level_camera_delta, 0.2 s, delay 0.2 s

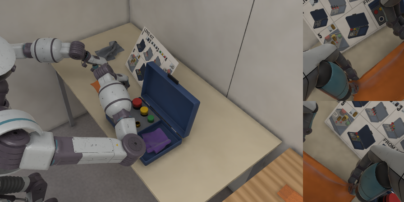R -165 1202 1243, -1 100 -1, 69 2 72, 0, tips 22 51 151, 29 69 154, 6 66 152. L -294 1207 1388, -1 100 0, -87 0 -50, 0, tips 21 -51 152, 30 -68 155, 6 -67 153. Base. Camera 1263, 1 72 70, 100 -2 0

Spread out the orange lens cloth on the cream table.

R522516519501500500500t502516494i500488495m500498499 L521513518500500500500t502483494i499514494m500504498 B500500500
